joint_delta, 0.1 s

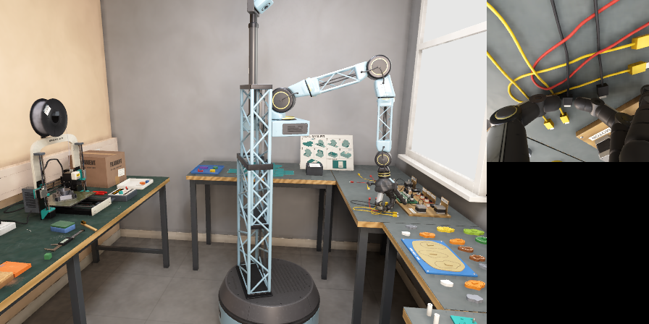R joints 25 66 -2 112 8 -6 -59, 564 -276 8, 10 -11 -99, 91 42 5, 21, tips 0 -23 157, 30 125 157, 0 21 160, -30 125 157. Torso joints 738. Base. Camera -506 -1774 635, 19 96 -21, 98 -19 0

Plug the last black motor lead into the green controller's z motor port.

R501503501499499497500501t500501500i500501500m500500500r500500500 B500500500
